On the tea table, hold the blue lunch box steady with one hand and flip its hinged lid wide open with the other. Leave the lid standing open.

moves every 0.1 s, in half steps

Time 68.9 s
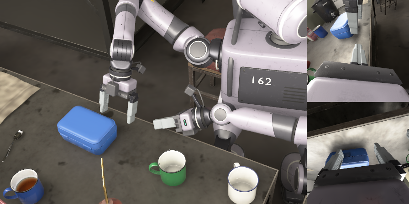C545 R452730460481593469585500448094e468679549 L481731450408534521537554576000e598707410

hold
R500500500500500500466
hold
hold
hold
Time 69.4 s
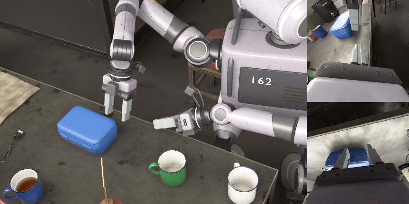C545 R452730460481593469585500448041e468679549 L481731450408534521537554576000e598707410

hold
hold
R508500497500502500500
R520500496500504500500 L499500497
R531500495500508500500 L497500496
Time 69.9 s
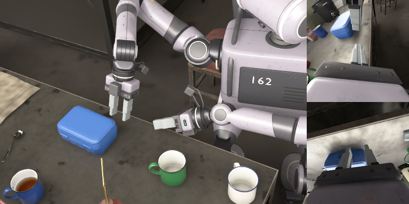C545 R455730459480593469584500446039e468679548 L481731449408534521537554576000e598707410

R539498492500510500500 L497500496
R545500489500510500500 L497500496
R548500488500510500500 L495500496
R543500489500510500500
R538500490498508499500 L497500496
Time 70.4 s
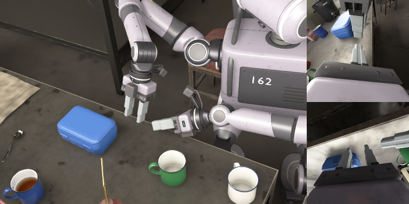C545 R467730457476593471578501437039e466676543 L480731448408534521537554576000e598706411

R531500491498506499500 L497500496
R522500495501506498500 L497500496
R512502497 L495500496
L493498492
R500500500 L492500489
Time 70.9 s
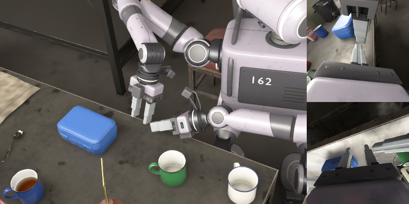C545 R471730456476593472576500435039e464674540 L479731447408534521537554576000e597705411

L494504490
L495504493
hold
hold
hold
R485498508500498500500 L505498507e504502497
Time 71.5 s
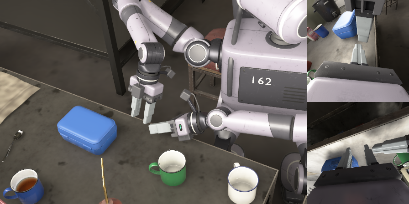C545 R471730456476593472576500435039e464675540 L478731446408534521537554576000e596704412

R466496515499496502540 L511498514e507508495
R448494524499492502540 L511498514
R434492531500490500540 L509498509
R428492534500490500540 L505498504
R428492534502490501540
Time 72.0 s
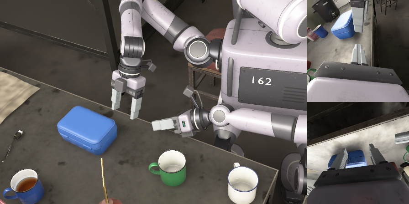C545 R457729462479593470581499441079e470679551 L480731448408534521537554576000e598706411

R435492533502490501515
R445494527502492501500
R459496520502494501500
R472498513
R486498506499498502500
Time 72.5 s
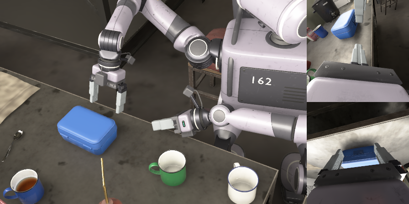C545 R443727468481593469585500447094e472681555 L480731448408534521537554576000e598706411

R495498502
hold
hold
R494506488
R487512476
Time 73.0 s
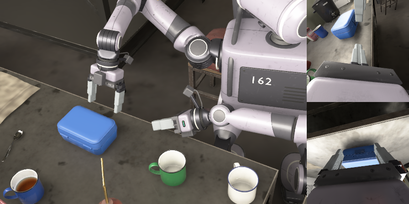C545 R442727468480593468585500447094e472682554 L480731448408534521537554576000e598706411

R484512474 L500500500
R486510478
R490508484
R494504488
R496502494
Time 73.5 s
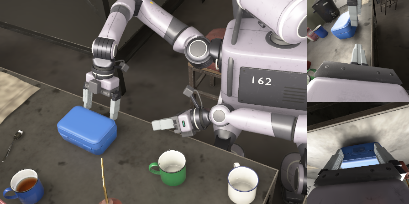C545 R439730462480593469585500447094e467682550 L480731448408534521537554576000e598706411

hold
hold
R500500500500500500460
R500500500500500500460
R500500500500500500460
hold
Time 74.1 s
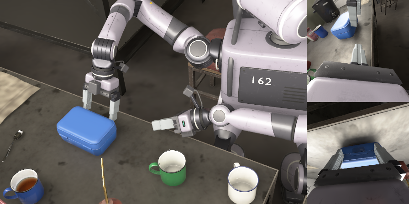C545 R439730462480593469585500447079e467683549 L480731448408534521537554576000e598706411

R500500500500500500460
hold
hold
hold
R503500499
R510500498500502500500
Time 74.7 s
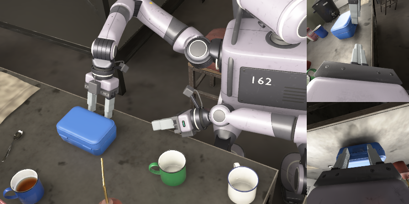C545 R439730462480593469585500447055e467683549 L480731448408534521537554576000e598706411

R522500495500504500500
R540500490500504500500
R553500486500506500500
R565500485500508500500
R570498485500508500500
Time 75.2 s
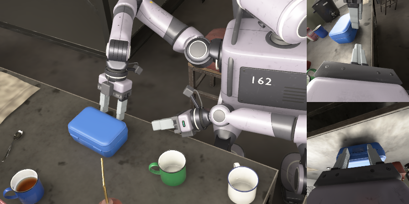C545 R450730460478593470581500442055e466681548 L480731448408534521537554576000e598706411

R572498484498508499500
R570500483498508499500
R561498485498506499500
R548498488498506499500
R536498491498504499500 L499502497
